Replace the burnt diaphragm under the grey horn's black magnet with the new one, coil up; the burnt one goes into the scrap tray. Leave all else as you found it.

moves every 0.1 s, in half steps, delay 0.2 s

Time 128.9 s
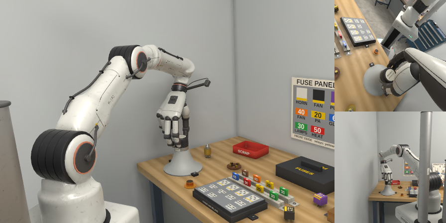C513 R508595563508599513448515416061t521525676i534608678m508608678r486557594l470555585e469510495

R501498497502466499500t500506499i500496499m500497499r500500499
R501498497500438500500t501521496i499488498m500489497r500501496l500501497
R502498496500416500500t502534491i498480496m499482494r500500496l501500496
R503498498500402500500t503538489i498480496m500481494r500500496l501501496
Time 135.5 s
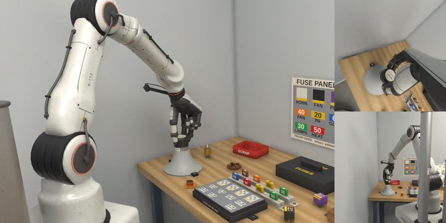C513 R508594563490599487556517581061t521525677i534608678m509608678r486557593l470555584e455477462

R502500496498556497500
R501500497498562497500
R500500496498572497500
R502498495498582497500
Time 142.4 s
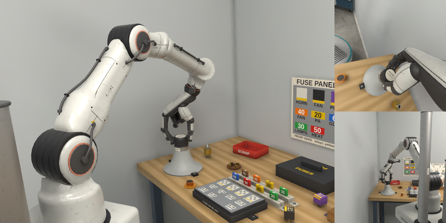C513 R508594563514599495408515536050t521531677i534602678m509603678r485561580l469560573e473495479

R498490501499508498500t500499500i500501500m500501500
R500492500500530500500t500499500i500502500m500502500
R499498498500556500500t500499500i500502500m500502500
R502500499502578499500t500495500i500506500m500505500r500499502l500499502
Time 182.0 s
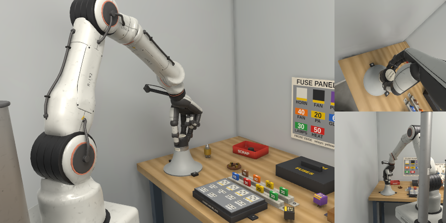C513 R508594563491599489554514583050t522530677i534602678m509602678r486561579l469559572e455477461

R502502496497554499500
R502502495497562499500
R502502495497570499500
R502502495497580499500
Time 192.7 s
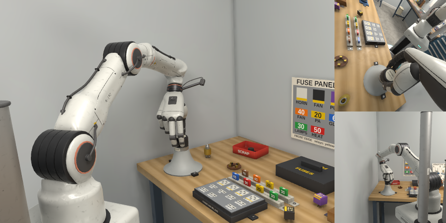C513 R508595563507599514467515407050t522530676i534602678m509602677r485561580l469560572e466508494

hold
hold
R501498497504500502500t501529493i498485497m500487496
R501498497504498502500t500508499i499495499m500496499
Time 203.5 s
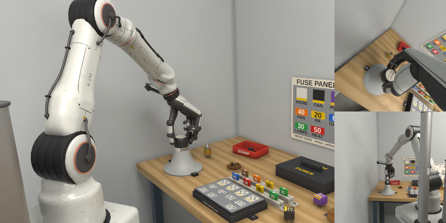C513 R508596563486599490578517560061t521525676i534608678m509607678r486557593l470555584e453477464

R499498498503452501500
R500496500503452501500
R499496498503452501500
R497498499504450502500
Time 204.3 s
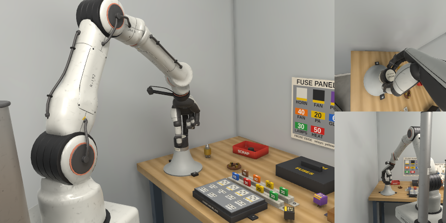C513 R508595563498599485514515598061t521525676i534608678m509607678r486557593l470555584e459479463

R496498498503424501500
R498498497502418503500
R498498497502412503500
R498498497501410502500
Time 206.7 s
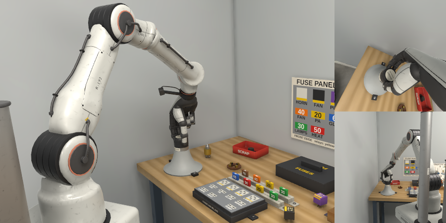C513 R508595563502599484481516597050t520530676i534602678m509602678r486557586l470557578e464482467

R499498498498554497500
R501498497498550497500r500501497l500501497
R501498497499548498500
R501498497499548498500r499502498
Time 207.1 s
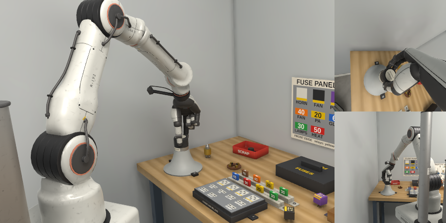C513 R508595563495599485527516595050t520530676i534602678m509602678r486558582l470559574e458478463

R501498497496548498500
R501498497496548498500
R500498496497552499500
R500498496499556498500
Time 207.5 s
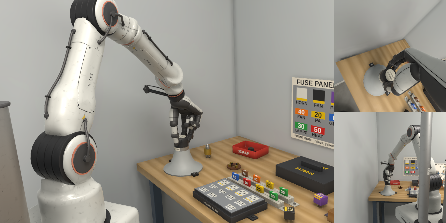C513 R508595563491599488555515582050t520530676i534602678m509602678r486560580l469559572e455477462

R500498496497564499500
R502498495497572499500
R502500495497584499500
R500498496497596499500
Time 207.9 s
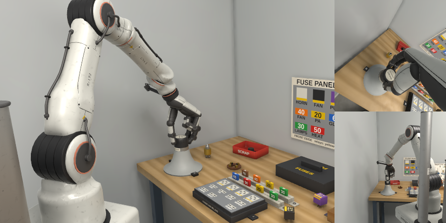C513 R508595563486599493586515549050t521530676i534602678m509602678r486560579l469559572e452477464

R500498496497602499500
R500498496496602500500
R500498496497604502500
R498498497498604501500
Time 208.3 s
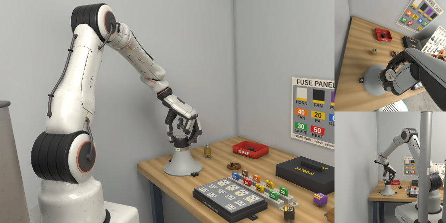C513 R508595563485599504597515483050t521530676i534602678m509602678r486560579l469559572e452482473

R498498497498596501500
R498498497499586503500
R498498497499558503500
R499498498499526503500
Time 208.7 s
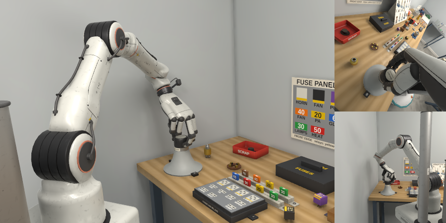C513 R508596563492599513559515421050t520530676i534602678m509602678r486560579l469559572e456493486

hold
R501498497
hold
hold
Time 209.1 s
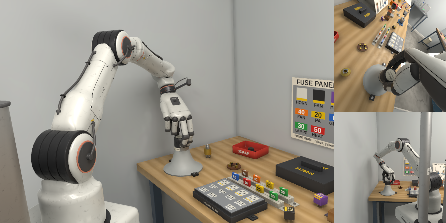C513 R508596563495599514536515408050t521531676i534602678m509602678r486560579l469559572e459498490

R498498497502528499500
R498498497502554499500
R496498498503558501500
R496498498501550502500
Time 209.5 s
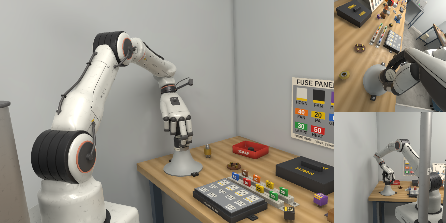C513 R508596563497599515523515404050t521530676i534602678m509602678r486560579l469559572e460499491

R496498498501546502500t507540488m499479493r500501500
R496498498501546502500
R496498498503542501500
R497498499503536501500t509541488
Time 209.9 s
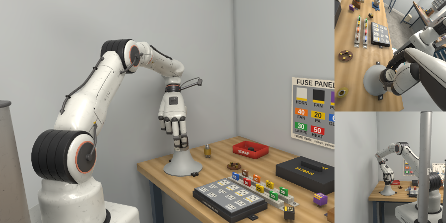C513 R508596563503599515486515402050t519530676i535601678m509602678r486560580l469559572e464505494

R497498499501524502500
R499498498500488500500t515541488
hold
hold
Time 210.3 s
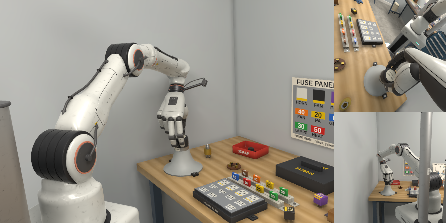C513 R508596563506599514468515406049t513531676i535601678m509602678r486561580l469559572e467508495

hold
Rt513541488i496479495
Rt507521496i498489498m499489497
Rt499500500i500499500m500499500
Rt500499500i500501500m500501500
Rt500499500i500502500m500502500
R501490497503500501500t501499500i500502500m500502500
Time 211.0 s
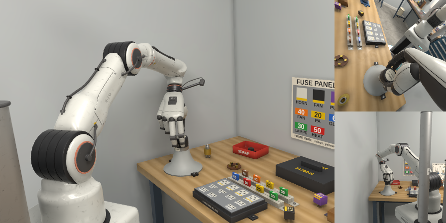C513 R508596563505599514476515404051t517529677i535601678m509602678r486561580l469559572e465507494

R501478497t501498500i500502500m500502500
R500452496500500500500t502492500i499508500m500508500r500499502l501498504
R498424492t503489500i499512500m500513500r500497509l500498504
R488410475t503486500i499516500m500516500r500499507l501497508
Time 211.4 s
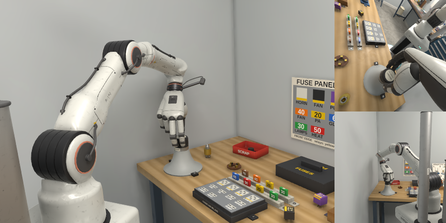C513 R508594563505599516476516404056t517527677i536604678m509605678r486561580l469559572e465505493

R472418447t502490500i499511500r500499504l500499505
R464432433m500505500r500500503l500500504
R465448435l500500502
R474466450r500500503l501500502
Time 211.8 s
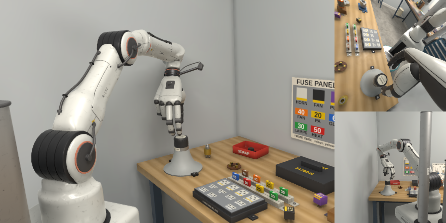C513 R505577557505599516476516404087t521513677i534621678m509621678r486559587l469556580e462496487

R481478467r500500503l501500502
R489488481r500500503l501500502
hold
Rr500499502l500499501
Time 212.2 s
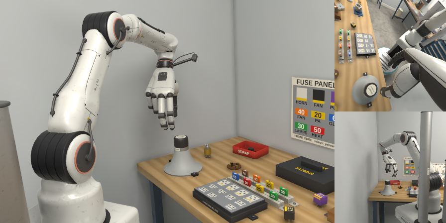C513 R499569547506599516476517404090t521511677i534622678m509622678r486558591l469556582e457486476

Rl500499501
hold
R500498496
Rl501500500
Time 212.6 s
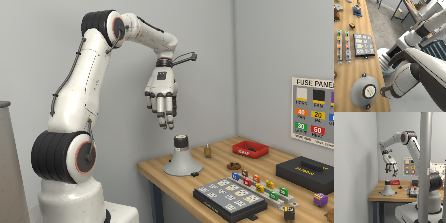C513 R499568546505599515476516404090t521511677i534622678m509622678r486557593l469556584e457485476

hold
hold
hold
hold
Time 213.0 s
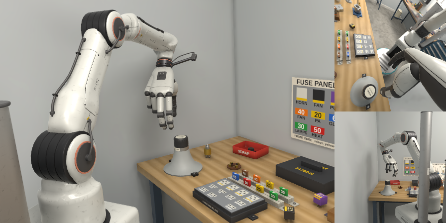C513 R499568546505599515476516404090t521511677i534622678m509622678r486557594l470555584e457485476

hold
hold
hold
hold
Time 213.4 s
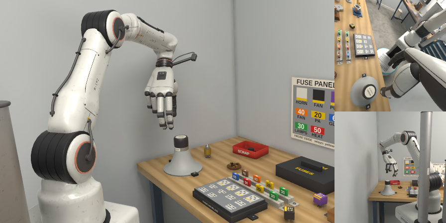C513 R499568546505599515476516404090t521511677i534622678m509622678r486557594l470555584e457485476

done
